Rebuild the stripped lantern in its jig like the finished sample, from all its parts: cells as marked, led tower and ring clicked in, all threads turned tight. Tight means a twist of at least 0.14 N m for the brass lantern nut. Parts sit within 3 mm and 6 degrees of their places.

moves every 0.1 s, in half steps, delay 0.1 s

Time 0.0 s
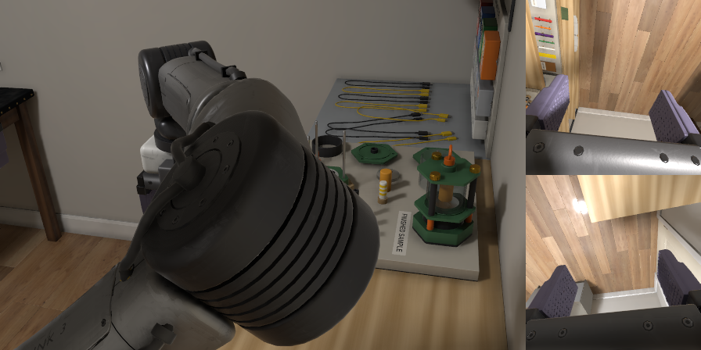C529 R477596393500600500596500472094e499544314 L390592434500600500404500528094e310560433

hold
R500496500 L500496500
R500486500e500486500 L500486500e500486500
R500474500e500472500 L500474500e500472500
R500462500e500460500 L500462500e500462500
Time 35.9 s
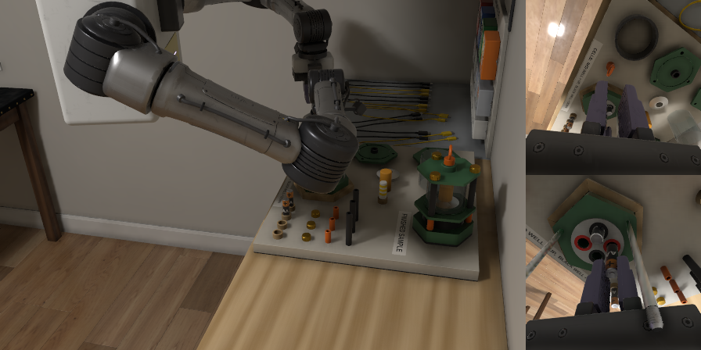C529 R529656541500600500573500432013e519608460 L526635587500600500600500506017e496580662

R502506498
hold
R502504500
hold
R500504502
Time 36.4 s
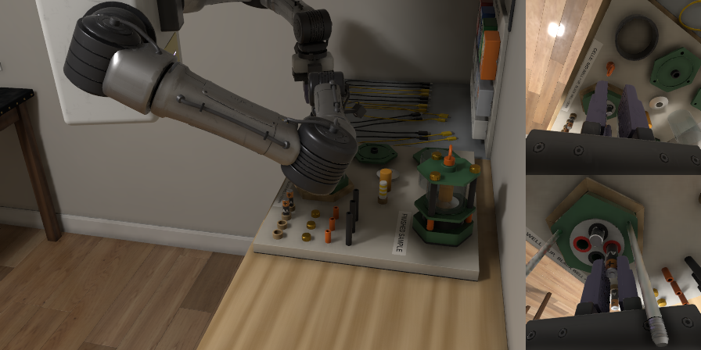C529 R529657541500600500573500432013e518609460 L526636587500600500600500506017e496580662

hold
R498504502
R496504500
R498504498502500500500
R498506498 L498500500
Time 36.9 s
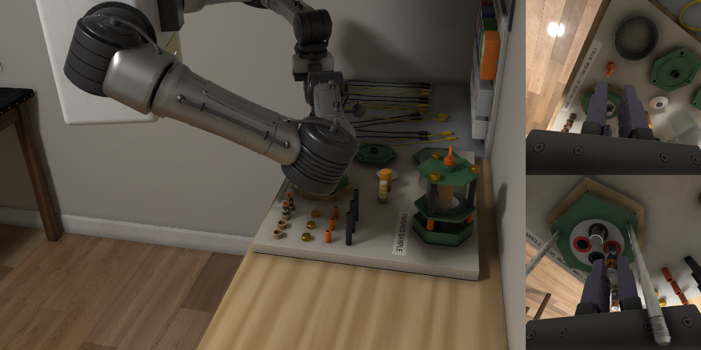C529 R529657541500600500573500432013e518609460 L526635587500600500600500506017e496580662

R498520498
R498534500
R498544500
R496550498
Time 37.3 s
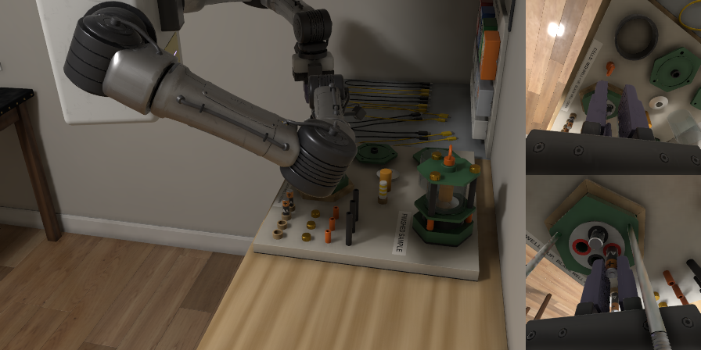C529 R529659541500600501573501432013e518610460 L526635587500600500600500506017e496580662

R496544498
R496536496
R496528496
hold
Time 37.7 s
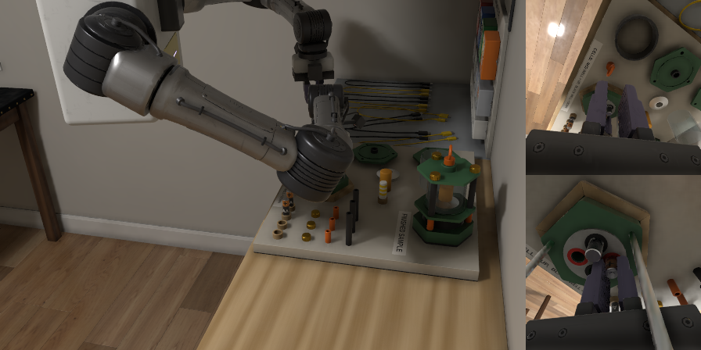C529 R529664541500600501573501432013e517612460 L526636587500600500600500506017e496580662

hold
R498510498
R498502498498502502510
R498500498498500502503
R500496500
R500476500
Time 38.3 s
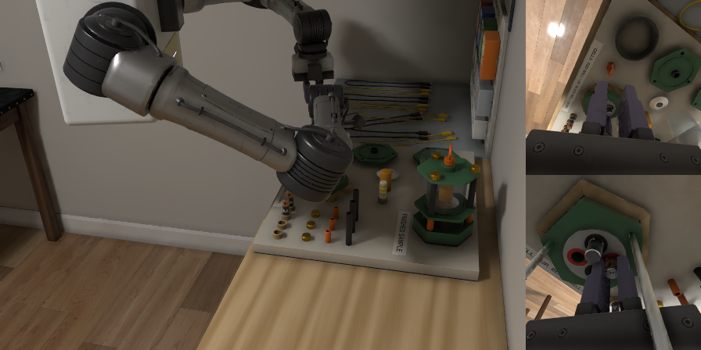C529 R529664541500600501573501432013e517612460 L526636587500600500600500506017e496580662

R500450500
R502420500e520458496
R502400500 L500498498
R500390500 L497484490500502500500
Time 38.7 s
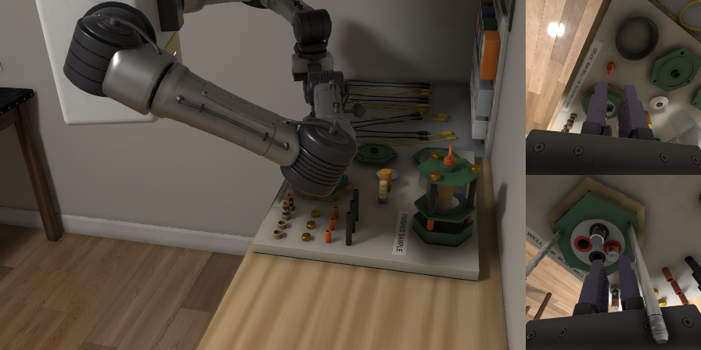C529 R529654541500600501573501432016e519608460 L525635587500600500600500506017e496580662

R498394498 L493468473500502500513
R495414487 L484466442500504500500
R491440471500496500500e515450471 L476472413498506500500e564498444
R480468438500490500500e506450436 L470480397500508500500
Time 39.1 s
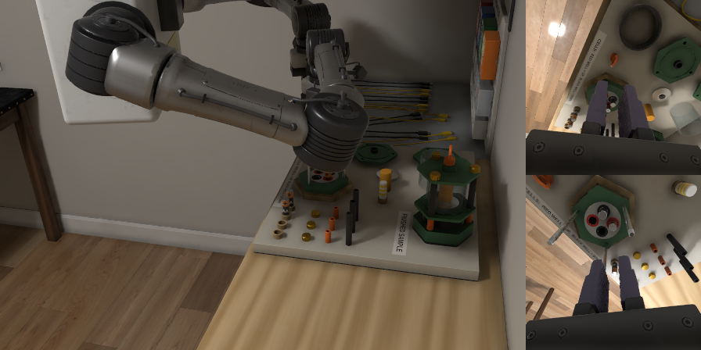C529 R529633540500600501574500432016e523598459 L524630581500600500600500504017e500579659

R471488409500486500500e491468411 L470486393500510500500
R464502394498482502500e474494395 L470494393500510500500
R462506394500482502500e464500394 L470500395500508500500
R464510394500482500500 L470506397500508500500
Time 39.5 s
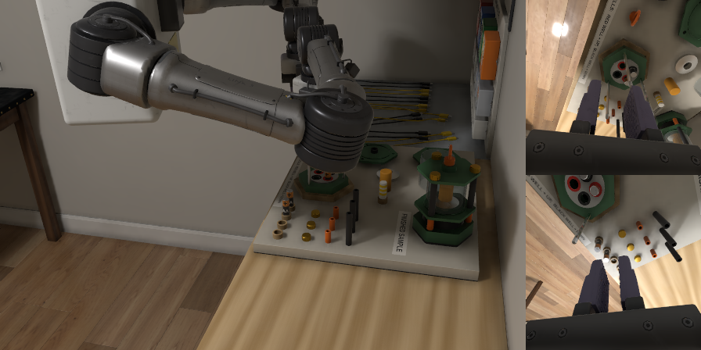C529 R523628523500600500580500440016e522591442 L517627558500600500600500498030e517581640

R464512392500482500500 L470514395498508502500
R462516394498482500500 L470526397498508502500
R462520396498482500500 L471538403500508500500
R464522398500482502500 L478560419500506500500
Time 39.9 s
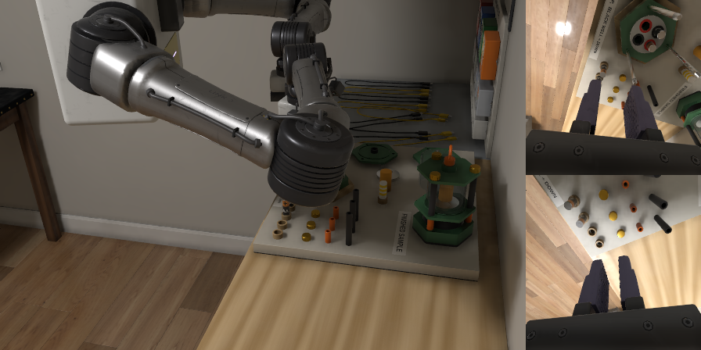C529 R515631501500600500587500451016e511590419 L511630536500600500600500492030e528586616

R467524402500484502500 L482580440500504500500
R475528427500488500500 L489596467
R482526454500492500500 L497598490
R492516479 L502580502
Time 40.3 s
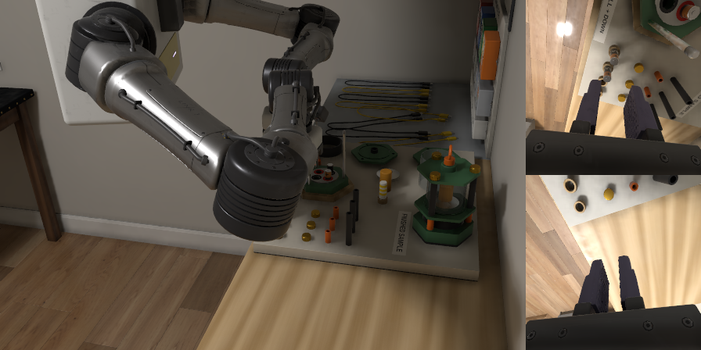C529 R508636481500600500592500461016e494589401 L507646522500600500599500489030e528597602

L502556504
L502530500
L500510500
hold
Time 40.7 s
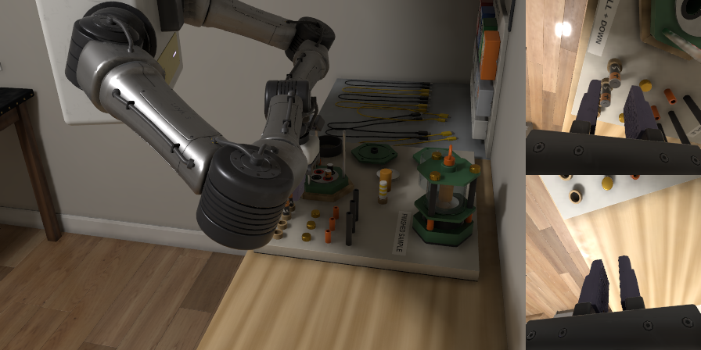C529 R507638478500600500593500463016e491589398 L507659523500600500599500489030e525604602

hold
L500512500
L500524500
L500530500
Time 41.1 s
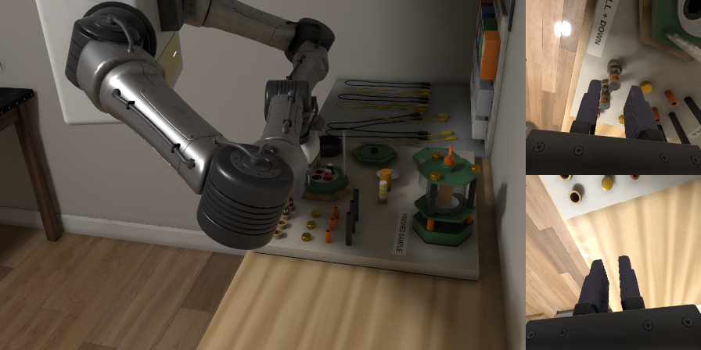C529 R507638478500600500593500463016e491589398 L507661523500600500599500489030e525604602

L500526500e496508500
L500516500e500500498
Le500500500
hold
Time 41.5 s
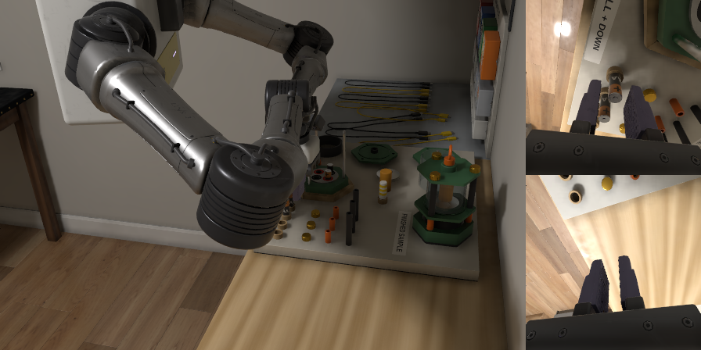C529 R507638478500600500593500462016e491589398 L507665523500600500599500489030e524606602

L500500502500502500470
hold
L500500500500500500500
hold
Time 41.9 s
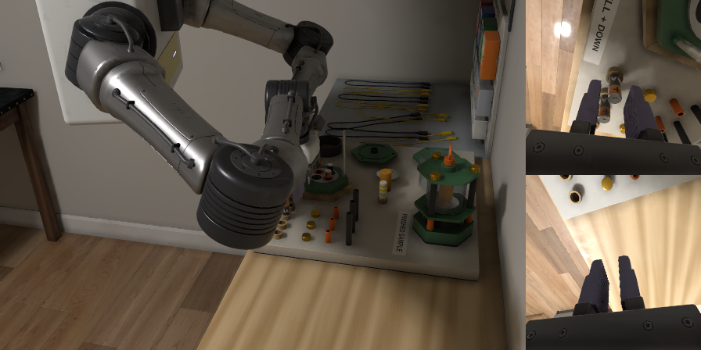C529 R507638479500600500593500462016e491589398 L507665523500600500599500488029e524606602

hold
hold
hold
hold
hold
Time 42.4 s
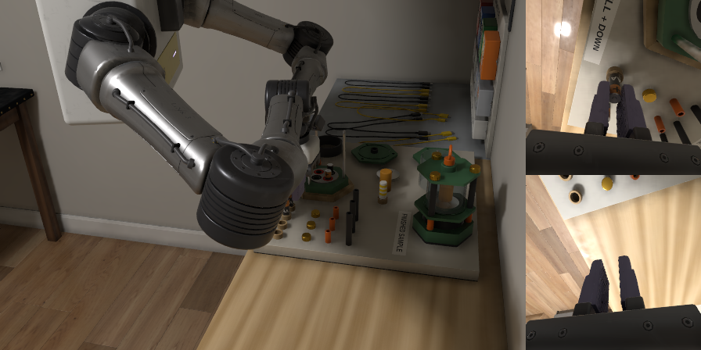C529 R507638479500600500593500462016e491589398 L507665523500600500599500488013e524606602

hold
L500478500
L500450500
L504422502
L505404507500498500500
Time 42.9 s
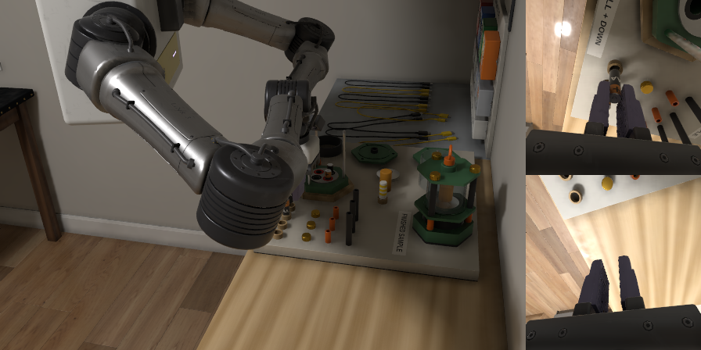C529 R507638478500600500593500462016e491589398 L507658523500600500599500488013e525604602

L509394513500494500500
L514394519500492500500
L523400532500488500500e513434533
L532410545500484500500
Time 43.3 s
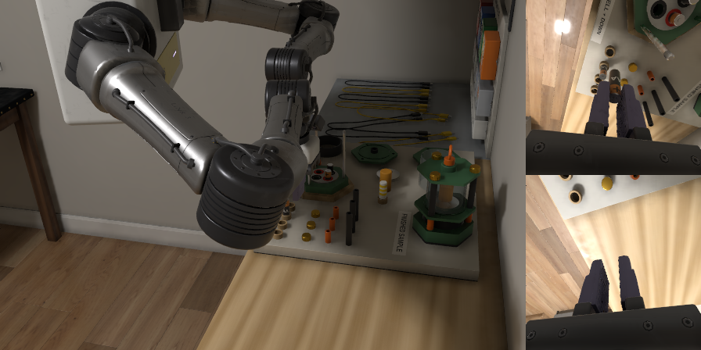C529 R507638478500600500593500462016e491589398 L510636526500600499600500493013e529593605

L542430560500478502500
L549456571500474502500
L553502575502472500500
L550542569502474500500
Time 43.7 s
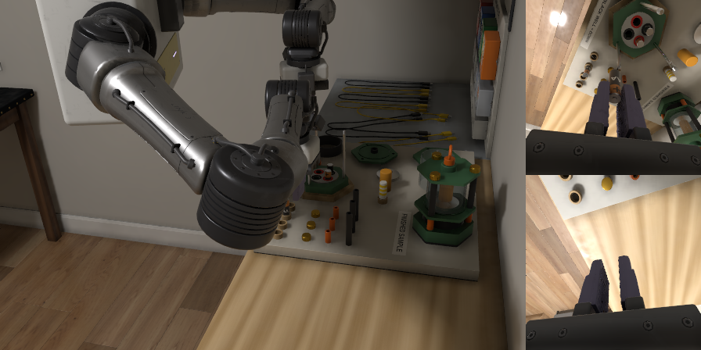C529 R507638479500600500593500462016e491589398 L519623539500600499600500510013e528582619

L535578552500480500500
L523596532500486500500
L511600515
L506592505500498498500
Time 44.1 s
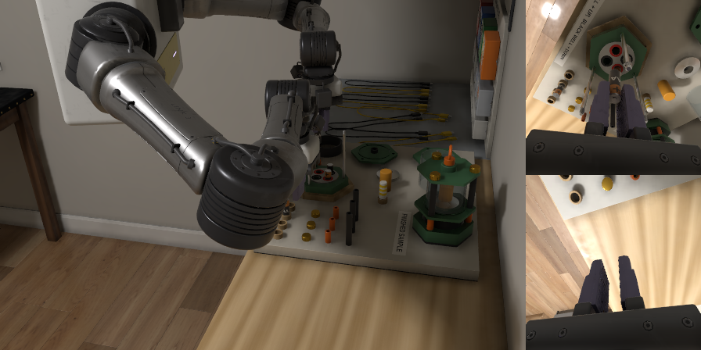C529 R507638479500600500593500462016e491589398 L526640549499600500597501523013e521589630

L500574500
L500554500
L500528500
hold
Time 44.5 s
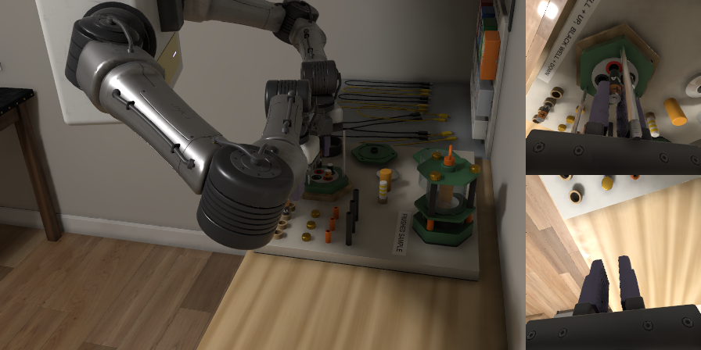C529 R507638478500600500593500462016e491589398 L526654549500600500597500523013e518598630

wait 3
L500500500
hold
hold
L500506500
L500512500
L498512500
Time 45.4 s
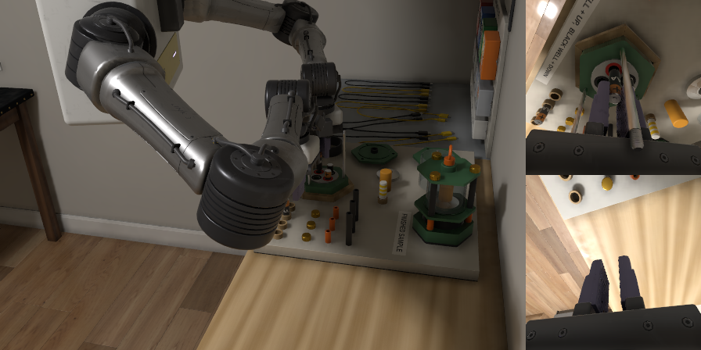C529 R507638479500600500593500462016e491589398 L526655549500600500597500523013e518598630

L498508500
L500504500
L500504500e504492496
L500504498e504494496
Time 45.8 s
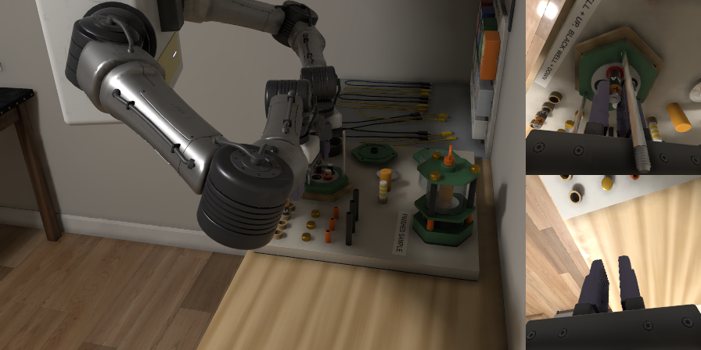C529 R507638479500600500593500462016e491589398 L526657549500600500597500523013e517599630

Le500502496
L502504498
L502504500500500500500
hold
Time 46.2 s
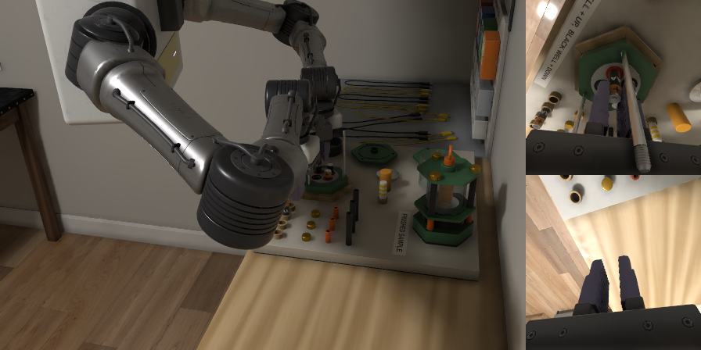C529 R507638479500600500593500462016e491589398 L526657549500600500597500523013e518598630

L502504502500500500500
L500504504
L498506504
L498512502
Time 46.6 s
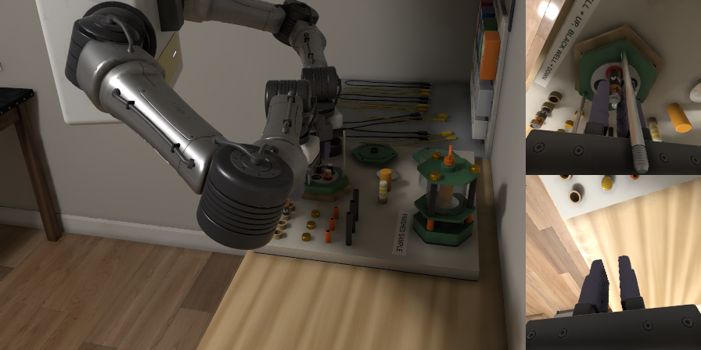C529 R507638478500600500593500462016e491589398 L526657549500600500597500523013e518598630

L498522502
L498530502
L498534502
L498526502
